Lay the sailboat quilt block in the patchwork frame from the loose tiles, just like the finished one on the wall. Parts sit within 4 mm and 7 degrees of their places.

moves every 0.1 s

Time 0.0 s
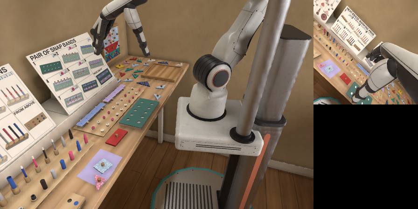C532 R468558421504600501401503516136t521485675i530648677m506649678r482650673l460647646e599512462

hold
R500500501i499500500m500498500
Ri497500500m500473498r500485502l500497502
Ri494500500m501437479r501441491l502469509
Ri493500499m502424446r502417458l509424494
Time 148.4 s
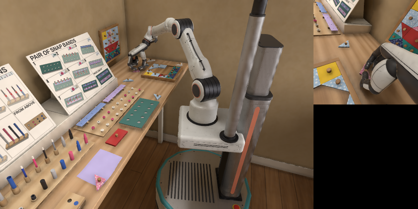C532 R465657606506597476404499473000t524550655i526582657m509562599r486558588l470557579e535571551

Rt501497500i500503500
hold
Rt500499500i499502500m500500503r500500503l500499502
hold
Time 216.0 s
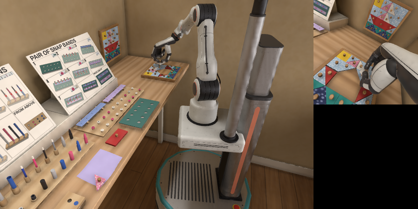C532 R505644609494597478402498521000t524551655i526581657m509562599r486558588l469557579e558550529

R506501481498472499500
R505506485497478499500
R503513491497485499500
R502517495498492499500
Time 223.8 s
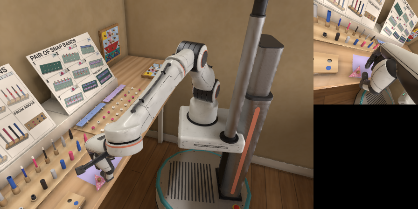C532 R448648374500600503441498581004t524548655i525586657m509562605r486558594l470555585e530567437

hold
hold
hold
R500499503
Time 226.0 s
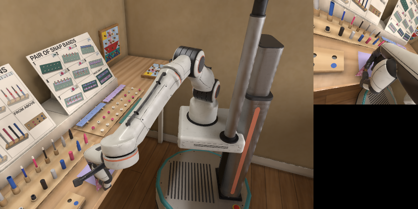C532 R445658373500600502442498582000t524551654i526581656m509562604r486558592l470555584e528571434

R501500501m500499495r500500496l501500496
R500494501m500500496r500501496l501501497
R500487502
R500478504
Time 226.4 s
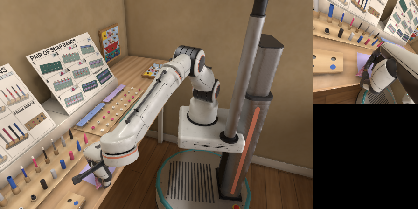C532 R445655373500600502442498582000t524551654i526581656m509562599r486558588l470556580e528571435

R501472508
R504471518
R506474530
R508482543
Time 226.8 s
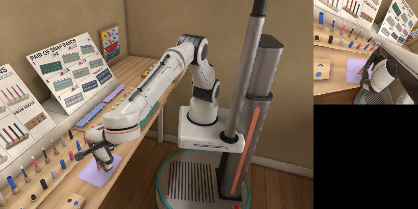C532 R447645380500600502442499581000t524551654i526581656m509562599r486558588l470556580e531563442

R509490554
R509495560
R507497563502500499500
R505499565
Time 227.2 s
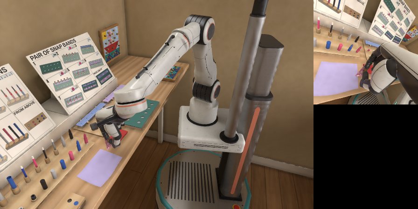C532 R450642405500600502442499581000t524551654i526581656m509562599r486558588l470556580e540550460

R503500566
R501499567502500500500
R499498569
R498498568502500500500
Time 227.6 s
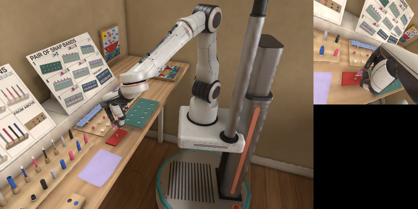C532 R450642438501600502441499581000t524551654i526581656m509562599r486558588l470556580e549543478

R498499569503500500500
R499500570
R499500571503500500500
R499499571
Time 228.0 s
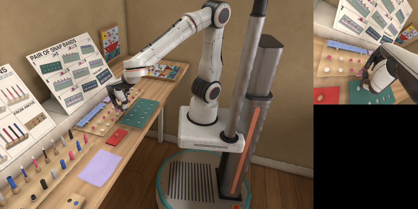C532 R450642468502600504440498580000t524551654i526581656m509562599r486558588l470556580e561541490

R499498569503500500500
R499498568503500500500
R499498569503500500500t501501500m500500499r500500499l500500499
R501499568503499500500
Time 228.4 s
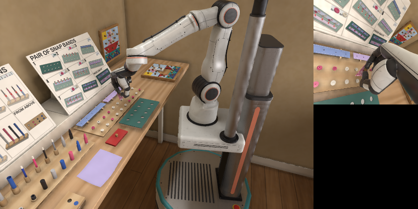C532 R450642497504600505439498579000t525551654i526581656m509562599r486558588l470557579e571542494

R504500568
R508499569504500501500
R511499569504500501500i500498500
R514499566504500500500
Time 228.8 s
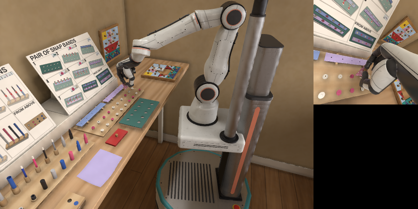C532 R454642527504600507438497578000t525551654i526581657m509562598r486558587l470557579e578543490

R517498566504500500500
R521498564504499500500
R525499562504499500500
R530499560504500500500
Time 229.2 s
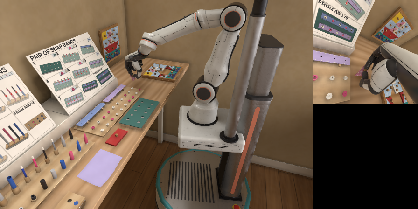C532 R463642553504599510436495577000t525551654i526581657m509562598r486558587l470557579e579543484

R534499560504500500500
R537499557504500500500
R540499554504500499500
R540499547504499499500
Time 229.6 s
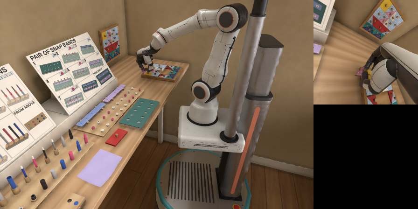C532 R479643577505599513436493576000t525551654i526581657m509562598r486558587l470557579e575543479

R538498540
R537499536503500499500
R538501534503500499500
R538504533503500499500
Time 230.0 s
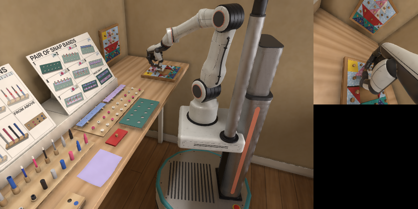C532 R495643592504599515435491575000t525551654i526581657m509562598r486558587l470557579e571543477

R532510526
R524517518502500499500
R513519510
R505516504
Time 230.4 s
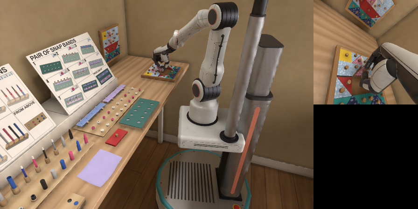C532 R503649599505598517434490575000t525551654i526581657m509562598r486558587l470557579e566542481

R501510500
hold
hold
hold
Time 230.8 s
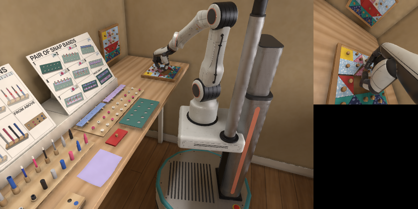C532 R504651599505598517434490575000t525551654i526581657m509562598r486558587l470557579e566542483

hold
R500500499
hold
R500499499
R500499499
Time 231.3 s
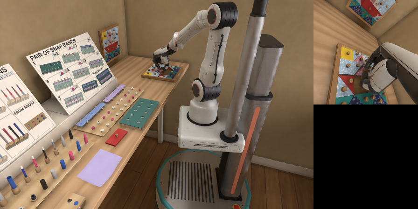C532 R504651598505598517434490575000t525551654i526581657m509562598r486558587l470557579e566542482

hold
hold
R500500501500499499500
R500501502500498499500
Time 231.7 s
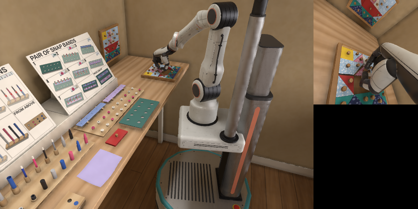C532 R504651598506598518434491574000t525551654i526581657m509562598r486558587l470557579e566542482

R500504502500498500500
R500506500t499502500i500498499
R499505498499500500500
R499502496498500501500
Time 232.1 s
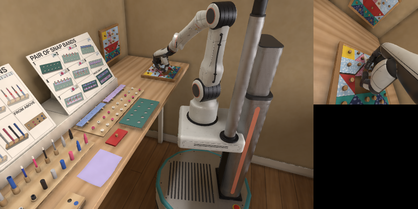C532 R503653598505598516433491573000t524551655i526581657m509562598r486558587l470557579e565542484

R499501498495500502500
R500503502491500503500
R499504505490500503500
R498503506492500503500
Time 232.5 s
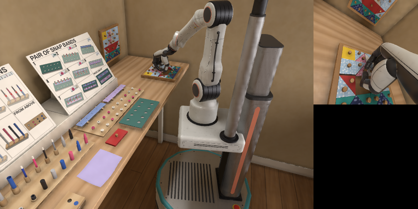C532 R503655598501600505433497574000t524551655i526581657m509562598r486558587l470557579e563541489

R498502503495500502500
hold
hold
hold
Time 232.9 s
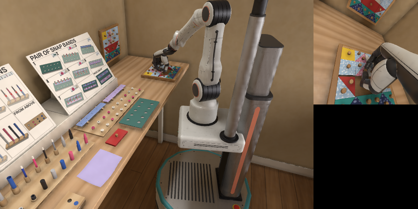C532 R502655599500600502433499574000t524551655i526581657m509562598r486558587l470557579e562541492

R500500500t500501500i500499500
Rt500500499i500499500
Rt500499500i500501500
Rt500498500i500502500
Rt500497500i500503500
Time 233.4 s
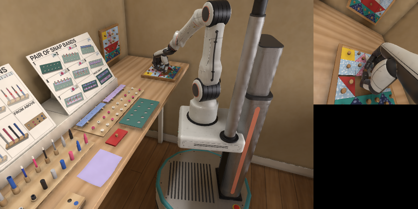C532 R502655599500600502433499574001t524550655i526582657m509562598r486558587l470557579e562541492

Rt500497500i499503500
Rt500499500m500500503r500500502l500500502
Ri500502500r500500503
R500496499l500500502
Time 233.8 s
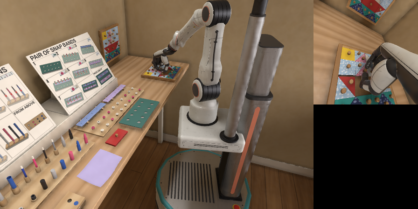C532 R502655599500600502433499574005t524547655i525585657m509562600r486558588l469556580e562541492

R500491499m500500501l501499501
R497485497500501500500m500500502r500499502l501499502
R493482492500503500500t501500500m499500503r500499502
R487483485500504500500m499500503r500500503l500500502
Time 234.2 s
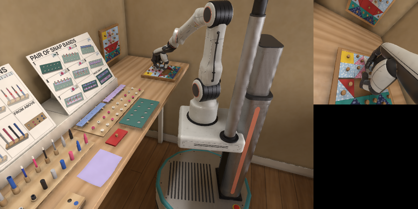C532 R501649598500600502434498575005t524548655i525586657m509562603r486557592l470555583e564541488

R481489479500506500500m500500503l500500502
R477494475500507500500m500500502
R477497474500507500500
R479499474500507500500
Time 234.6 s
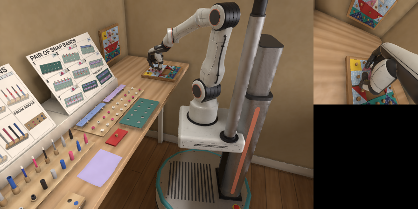C532 R493646589500600502441498581005t524548655i526586657m509562605r486558594l469555584e569542481

R479500474499507500500
R480500475499507500500
R480500474500507500500
R479500471500507500500
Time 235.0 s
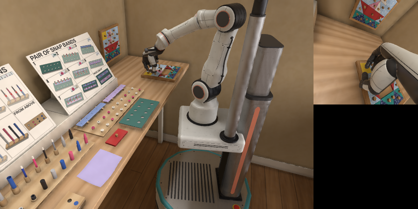C532 R484646579501600502450499587005t524548655i526586657m509562605r486558594l469555585e574543479

R479500470499508500500
R478501468499508500500
R475501461499509501500
R472502454499511500500
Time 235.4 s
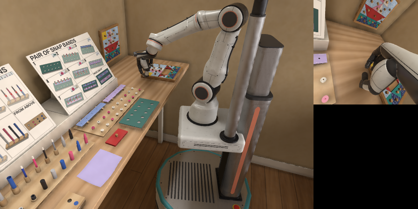C532 R473646563501600503463498593005t524548655i526586657m509562605r486558594l469555585e578543482

R472501449499511500500
R473501445499511500500
R475501443498511500500
R476501440497511499500
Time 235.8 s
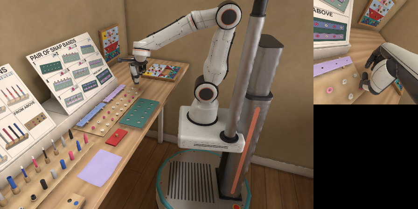C532 R461646540500600504480496598005t524548655i526586657m509562605r486558594l469555585e573542490

R479501439497511499500
R481500436497511499500
R484500436497511499500
R487502437497510499500
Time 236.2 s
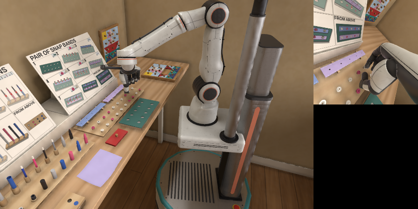C532 R453646514500600504497496600005t524548655i526586657m509562605r486558594l469555585e558541490

R489503437497509499500
R492502436497509499500
R496501435497509499500
R500501434497508498500
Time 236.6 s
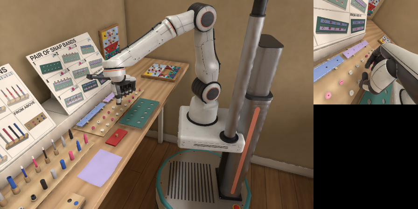C532 R450646486500600504512496599005t524548655i526586657m509562605r486558594l469555585e544544483

R503501433497507498500
R504502434497507499500
R506503435497507499500
R507502435497506499500
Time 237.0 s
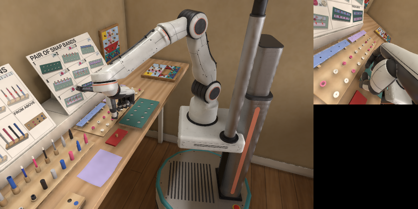C532 R451646458501600503523497597005t524548655i526586657m509562605r486558594l469555585e533548472

R508502442497505499500
R509504452497504499500
R507506465497503499500
R505507477498502499500
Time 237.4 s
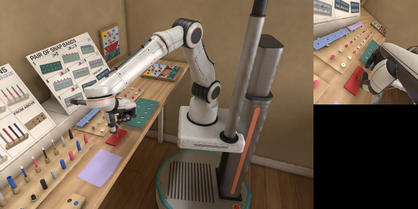C532 R454648436501600503529497596005t524548655i526586657m509562605r486558594l469555585e528554461

R504505488
R502502496
hold
hold
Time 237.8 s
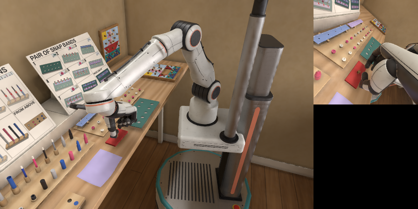C532 R455649433501600502530498595005t524548655i526586657m509562605r486558594l469555585e527555459

hold
hold
hold
R501499502
hold
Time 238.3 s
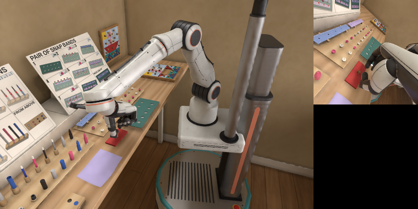C532 R455649433502600501530498595005t524548655i526586657m509562605r486558594l469555585e527555460

hold
R500501501
R498507502
R496513503
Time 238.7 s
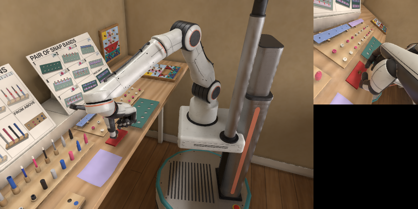C532 R455652434502600501530498595005t524548655i526586657m509562605r486558594l469555585e527555459

R496516503
R496515503
R498512502
R500508501
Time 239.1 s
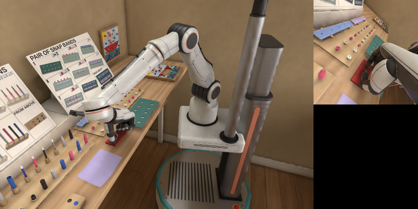C532 R453658434502600501530498595005t524548655i526586657m509562605r486558594l469555585e524557458

hold
hold
Rt500502500i500497500
Rt500504500i500495500
Rt500504500i500495500
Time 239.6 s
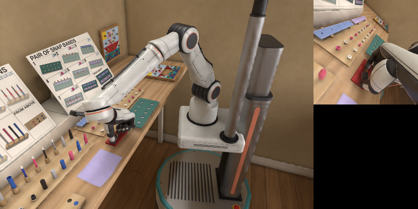C532 R453658434502600501530498595001t524550654i526583657m509562605r486558594l469555585e524557458

Rt500499500i500495500
Ri500495500
Ri500498500
Rt500502499i500499499m500500499r500500499l501500499
Rm500500496r500500497l501501497
R501494500t500503500r500500496l501501496
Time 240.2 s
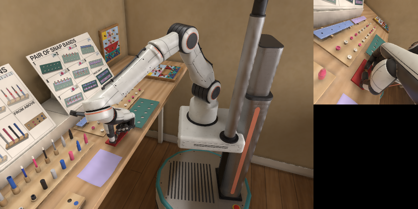C532 R453658434502600501530498595000t524550654i526580656m509562604r486558592l470556583e524557458

R500487501i500499500m500500496r500500496
R500479505i500498500m500500497l500500498
R501474510r500501498
R502473521
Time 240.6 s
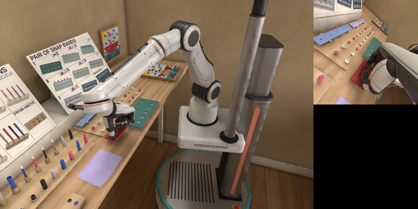C532 R453650436502600501530499595000t524550655i526580657m509562599r486558588l470556580e526555461

R504476533
R505485546500500500500
R506493556500499500500
R508497564
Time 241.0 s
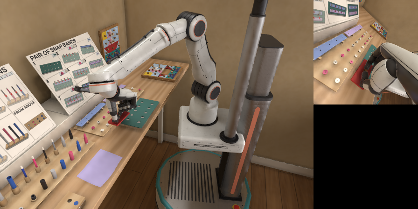C532 R455644454501600500529500596000t524550655i526580657m509562599r486558588l470556580e534548472

R511497566
R512498567502500500500
R513499567502499500500
R515500567
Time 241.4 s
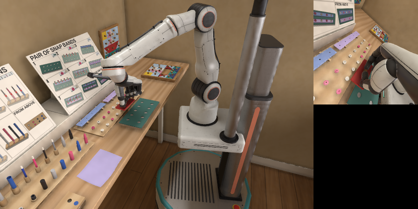C532 R459643483501600499528500596000t524550655i526580657m509562599r486558588l470556580e547543484

R517500566
R519501566502500500500
R520501564502499500500
R523500564
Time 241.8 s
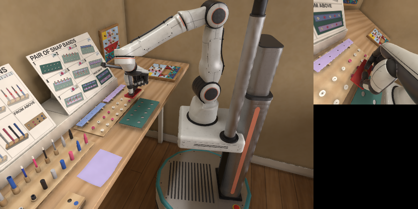C532 R467644511501600499527501596000t524550655i526580657m509562599r486558588l470556580e561541491

R525498565
R526499564
R526500563503499500500
R527500560
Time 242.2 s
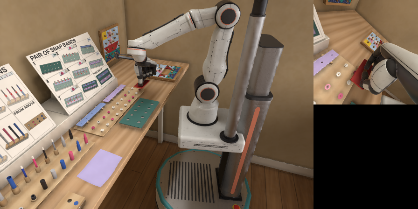C532 R478644538501600499525501597000t524550655i526580657m509562599r486558588l470556580e574542490

R529500559
R531500559503500499500
R532500561
R533500560503500500500
